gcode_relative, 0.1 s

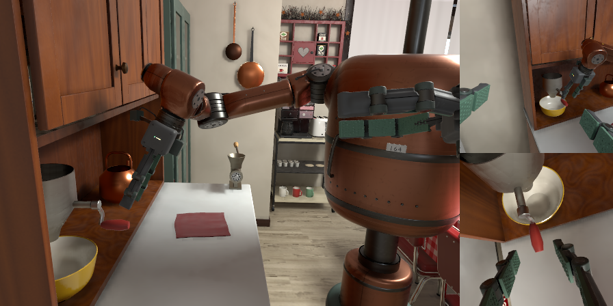R 687 -333 277, 40 -22 -89, -71 -69 -14, 60. L 647 128 508, 45 -88 -13, -86 -39 -33, 138. Camera 1035 320 568, -69 -68 -25, -71 71 3

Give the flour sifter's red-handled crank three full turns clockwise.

T1 G91 G1 X6.4 Y-2.5 Z-16.1 A-0.4 B-0.4 C0.0 S51.7
